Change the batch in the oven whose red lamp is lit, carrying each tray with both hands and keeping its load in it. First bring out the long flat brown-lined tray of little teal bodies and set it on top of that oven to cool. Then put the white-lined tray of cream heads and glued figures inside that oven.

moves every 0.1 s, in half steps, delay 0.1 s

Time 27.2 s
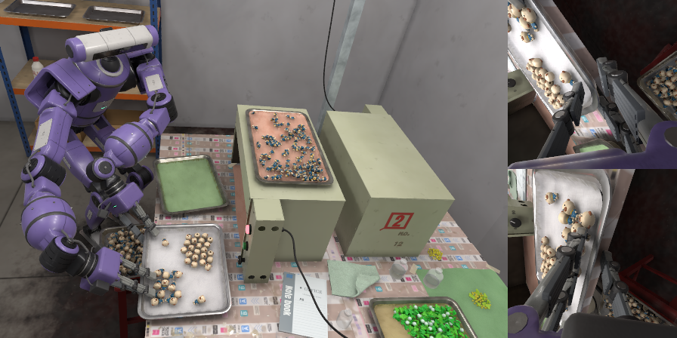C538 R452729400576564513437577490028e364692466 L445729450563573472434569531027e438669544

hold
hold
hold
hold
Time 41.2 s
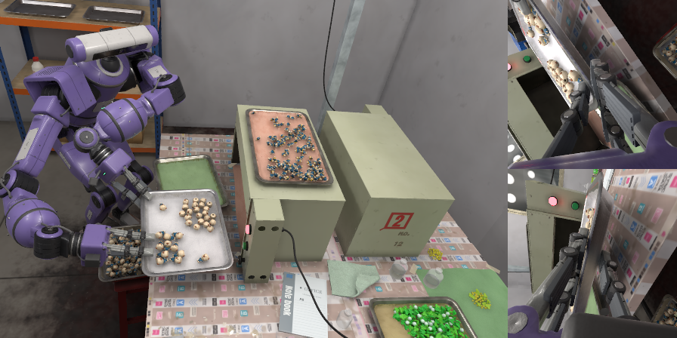C538 R450710420598514513486599498023e336716473 L438706469575560472449580531010e444653549

R479486595497498503500e424504519 L480492592504504505500e537452534
R479486595497498503500e428496518 L481492594504506505500e533452535
R487488591497496503500 L488496590502504506500e530452537
R498490586497496503500 L499496584502504506500e534464539
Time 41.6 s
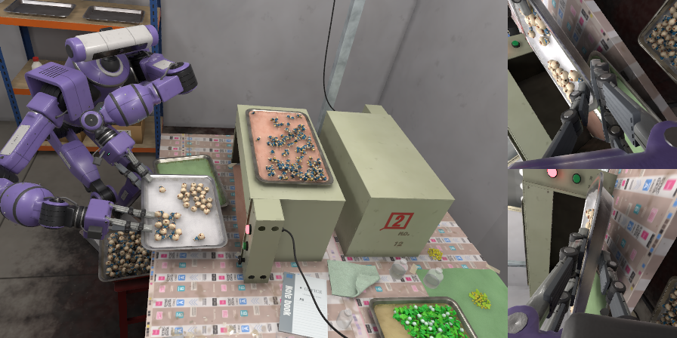C538 R445708440598519511481598496023e318716477 L434705490572562469446578531010e454643556

R515494575498498501500 L518500572e541480541
R534498563 L537502561505504503500
R556500549499498498500 L560506548
R572502540 L577508539506506500500
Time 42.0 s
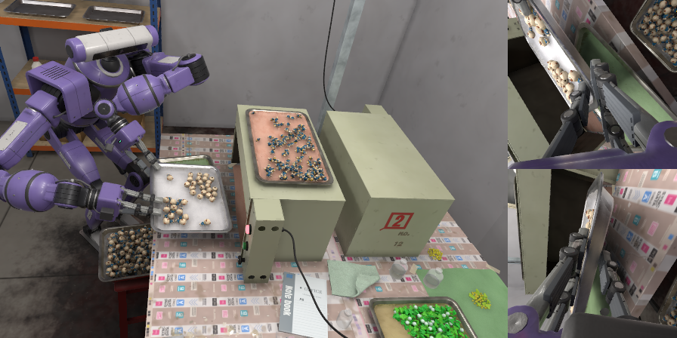C538 R451707455597522510479598496023e311710477 L440705505569565468443576531010e463638566

R583504537499498498500 L587510536504506499500
R586504534 L591510532
R586504531499498498500 L590508530504504499500e549498577
R586504531 L590508530e548500583
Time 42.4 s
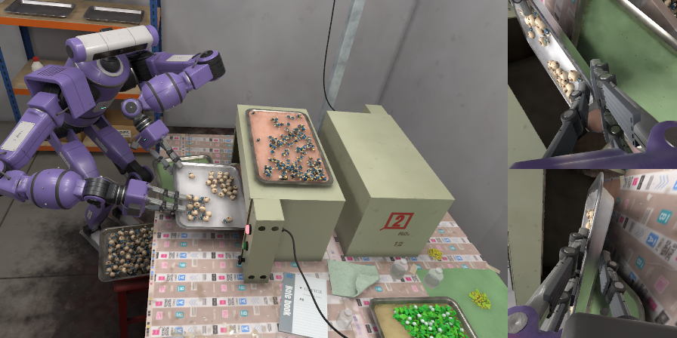C538 R469710462597522508478597496023e324705471 L459707513568565466443576531010e477639582

R587502533497498497500e586534502 L592508529504506499500e547516584
R587504533497500497500 L591510532
R588506534 L591510532
R587504533499498496500 L590508530506504498500
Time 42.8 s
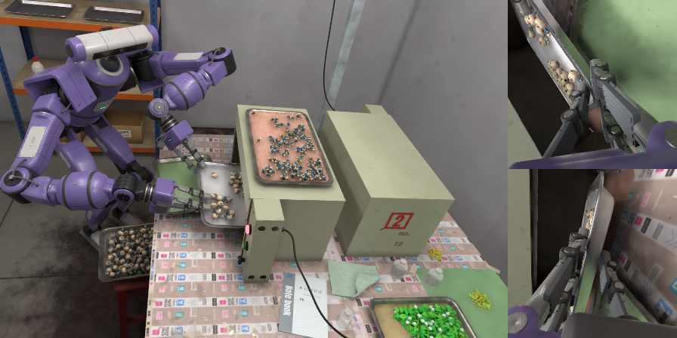C538 R488711469597523506477597496023e342710470 L480709519567565465444576532010e487642601

R584502533500500497500 L587508530506506498500
R581502533 L584510530
R573504529497498497500 L573510526504504499500e507502557
R562508523499498498500 L562514520506504500500
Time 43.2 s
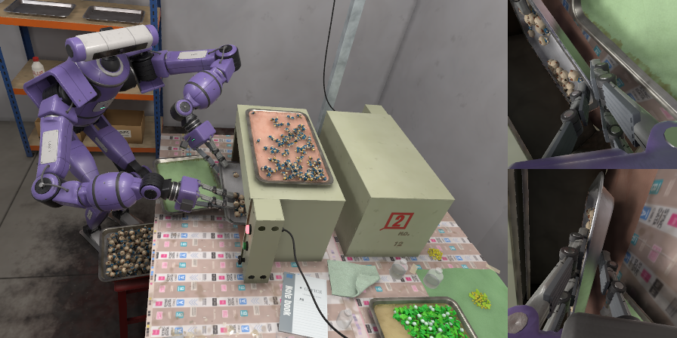C538 R506713475597523505477597497023e362717475 L499711526567565464445576534010e492645619

R546516516498498501500 L545520512504504502500
R533522514498498504500 L529528509504502505500
R521522509498498504500 L518526505504502505500
R515520505498496504500 L511524501
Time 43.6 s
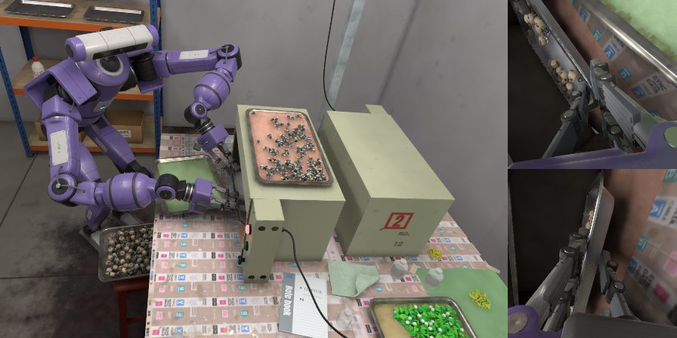C538 R515718478596527504473596496023e373719479 L508716529564567463442574534010e494647627

R511518504498496504500 L507522499504504502500
R508518503498498504500 L506520500504504505500
R507512505 L503512500
hold
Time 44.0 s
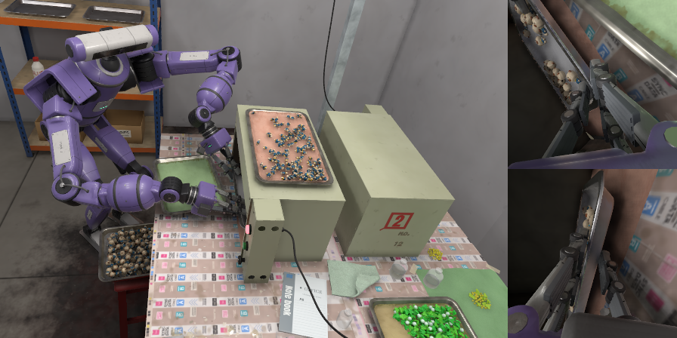C538 R517723478595530505470595496022e375718479 L511721529562569463440572534009e494650628

R501498502
hold
hold
R501500502500500500510
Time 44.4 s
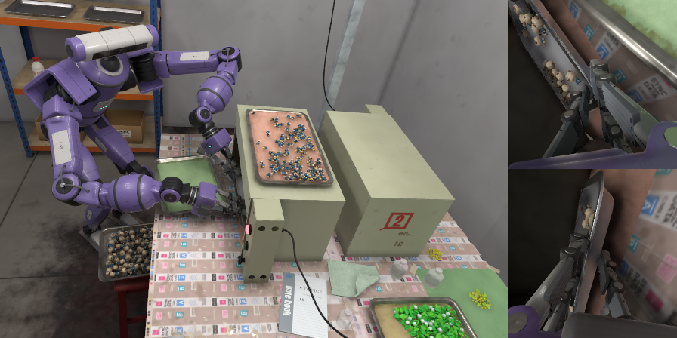C538 R517723478595531505470595496022e375718479 L511721529562569463440572534009e494650628

hold
R501498502
hold
hold
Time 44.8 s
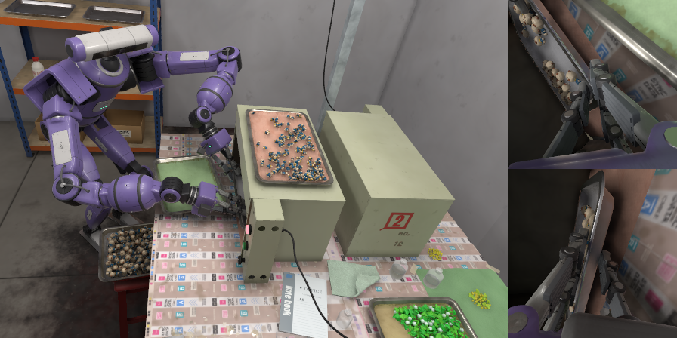C538 R517723478595531505470595496028e376718479 L511721529562569464440572534009e494650628

hold
R497500500
R482494500 L499498498
R466488498 L500502500
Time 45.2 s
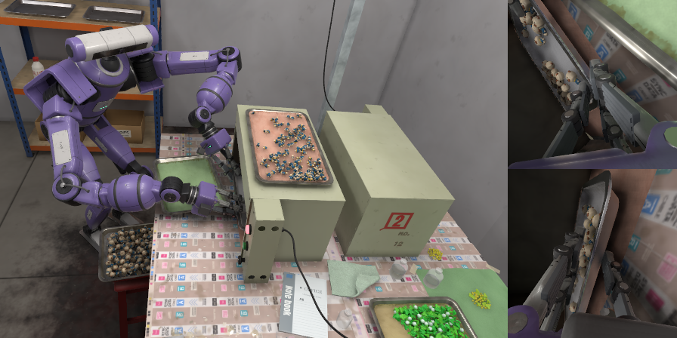C538 R517723478595531505470595496033e375719479 L510721529562569463440572535009e494650628

R459486499 L503510500
R458486497 L506518500
R459484496 L508528501503500503500
R460484497 L510530502e501506492
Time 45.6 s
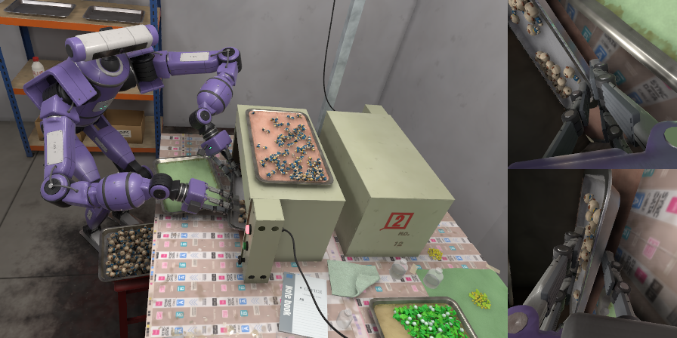C538 R508720478595531505469595496033e368719477 L511723528562569462441573535009e494651628

R466486498 L508526503
R473488497 L508518503503498503510
L504512502
hold
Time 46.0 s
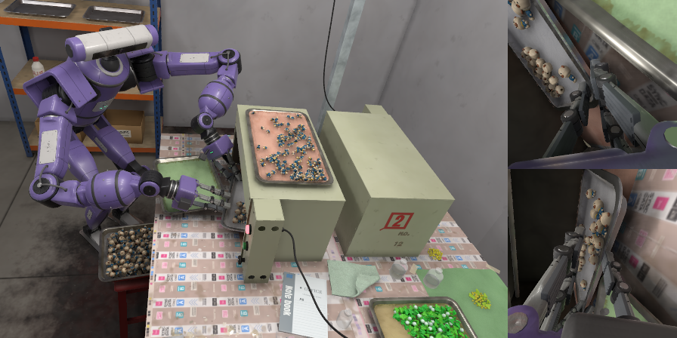C538 R501718477595530505470595496033e360718475 L513727529562569463441572537009e495652627

hold
hold
R500498500
R497496500 L498502504498498501500
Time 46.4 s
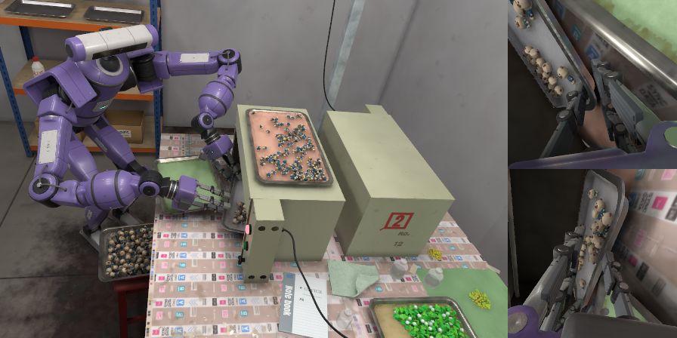C538 R501718477595531505470595496033e360717475 L513727529561570463440571537018e495652627

R489490499 L489490509
R479482497 L475474517
R469474498 L462456523
R462470499 L456450528
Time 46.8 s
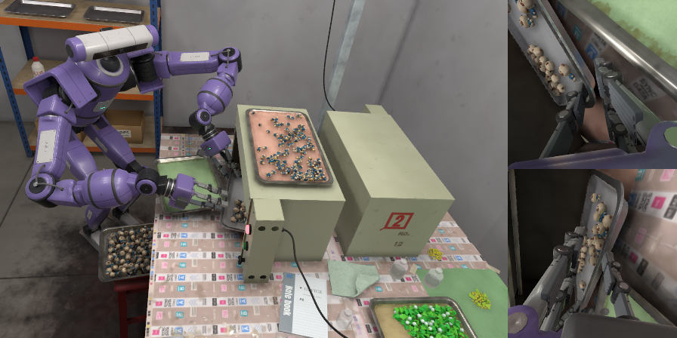C538 R498715477595531505470595496033e358717474 L509723531561570463440572536020e494651629

R459468496 L454446529
R459468496498500501517 L453444528500500500531e489466518
R463470497 L456448525
R469476498 L463458522
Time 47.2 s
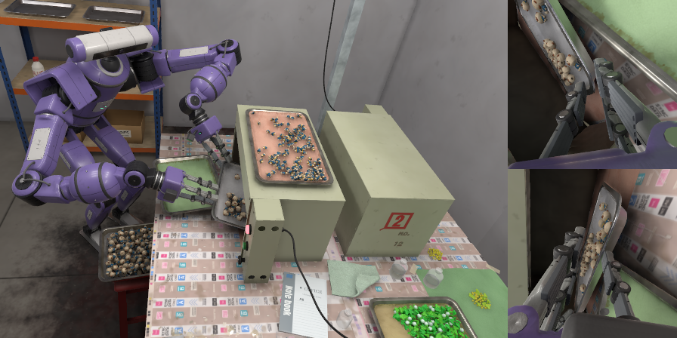C538 R489708477595531505469595495033e350713471 L498712538561570463440572536019e493645634

R477486498 L473468515
R486490499 L482478510
R493496498 L493490504
hold
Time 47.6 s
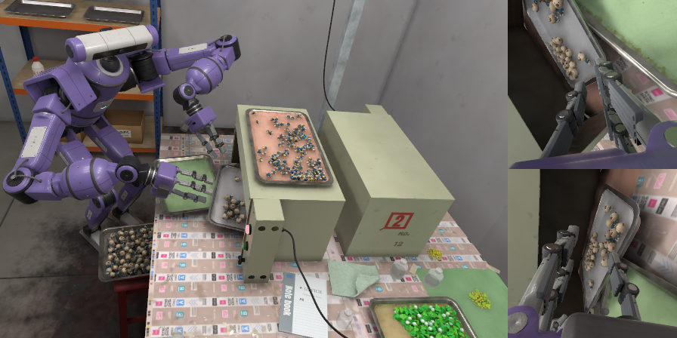C538 R484705476595531505469595495050e345710470 L493705541561570463440572536020e491641637

hold
L500500500
hold
hold
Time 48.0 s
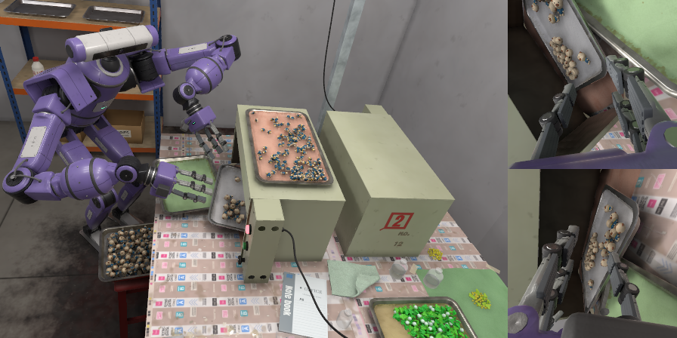C538 R484705476595531505469595495050e345709469 L493705541561570463440572536051e491641637

hold
hold
hold
hold
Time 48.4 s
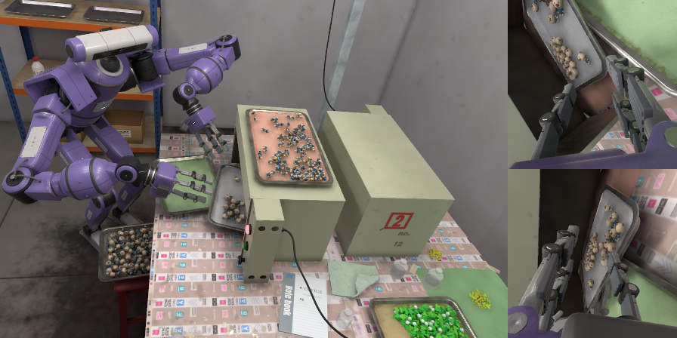C538 R484705476595531505469595495050e345709469 L493705541561570463440572536051e491641637

hold
hold
hold
hold
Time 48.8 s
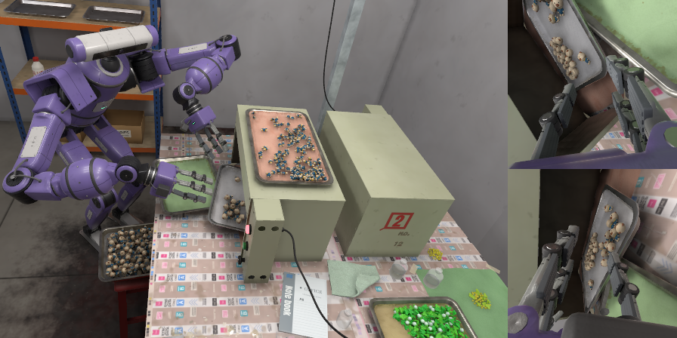C538 R484705476595531505469595495050e345709469 L493705541561570463440572536051e491641637

hold
hold
hold
hold
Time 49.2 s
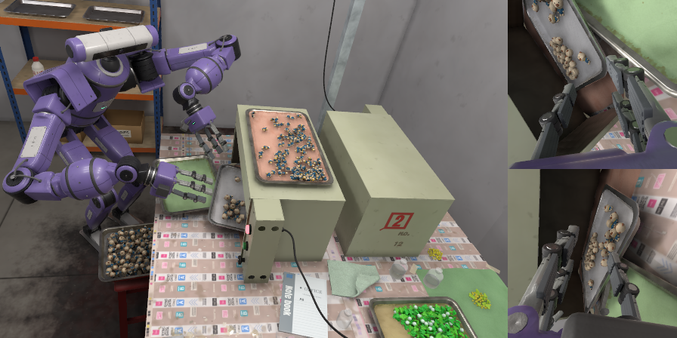C538 R484705476595531505469595495050e345709469 L493705541561570463440572536051e491641637

hold
hold
hold
hold
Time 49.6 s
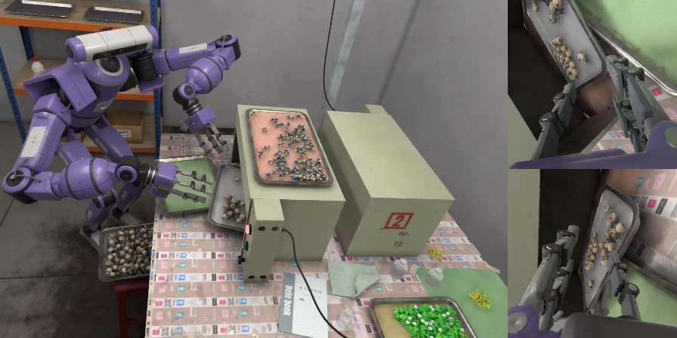C538 R484705476595531505469595495050e345709469 L493705541561570463440572536051e491641637

hold
hold
hold
hold
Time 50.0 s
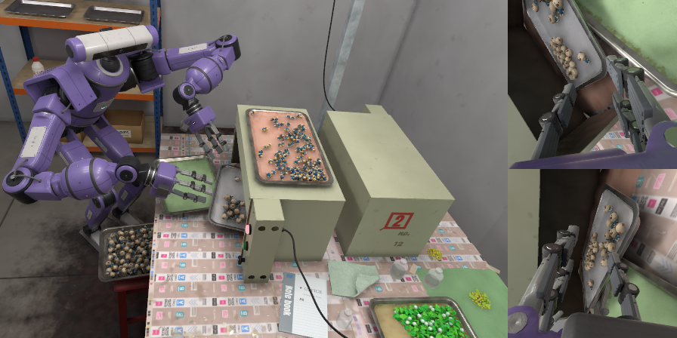C538 R484705476595531505469595495050e345709469 L493705541561570463440572536051e491641637

hold
hold
hold
hold
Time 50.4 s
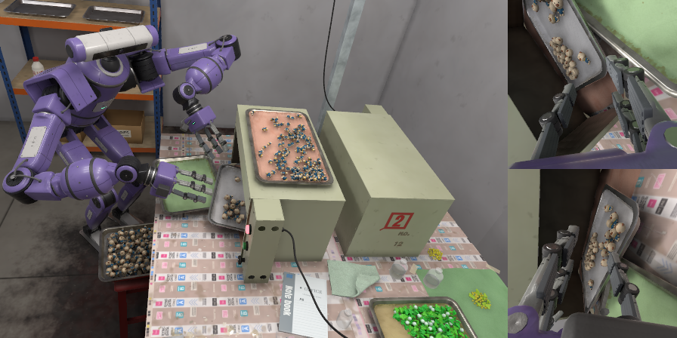C538 R484705476595531505469595495050e345709469 L493705541561570463440572536051e491641637

hold
hold
hold
hold
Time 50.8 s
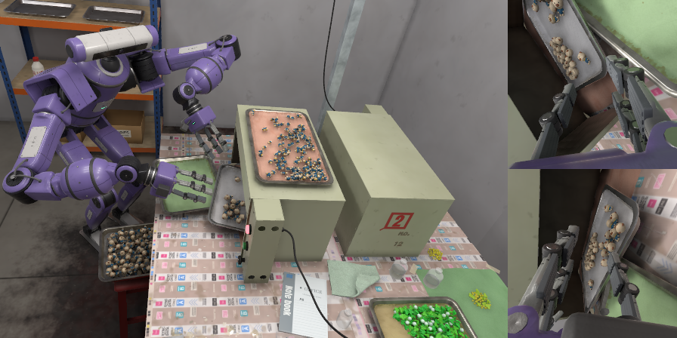C538 R484705476595531505469595495050e345709469 L493705541561570463440572536051e491641637

hold
hold
hold
hold
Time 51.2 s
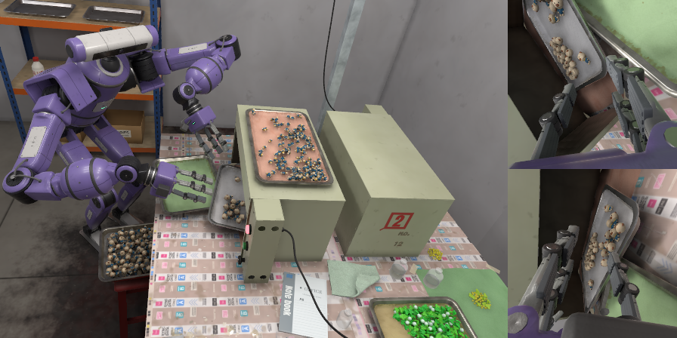C538 R484705476595531505469595495050e345709469 L493705541561570463440572536051e491641637

hold
hold
hold
hold
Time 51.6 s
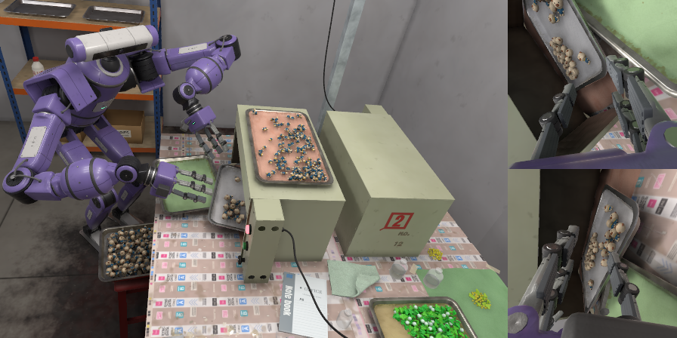C538 R484705476595531505469595495050e345709469 L493705541561570463440572536051e491641637

R501504502501500504497 L500502497500498503497
R503508500502502511495 L499506496501498504493
R504510499502504517500 L500510494501500504500
R504512499500504521500 L500512494501500507489
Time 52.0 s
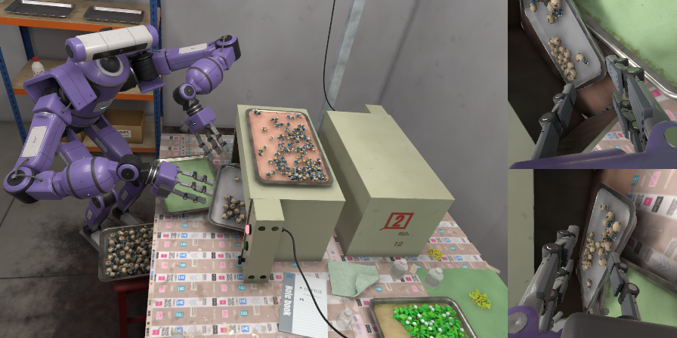C538 R485706476593536504464593496049e346708469 L493706540560571464438570536051e491641636

R503514500501506523495 L500512494501498507500
R504514502503506524492 L501510492501498507490
R506514500503506524500 L501510492501500507500
R506514500500506524497 L502512493501500507496
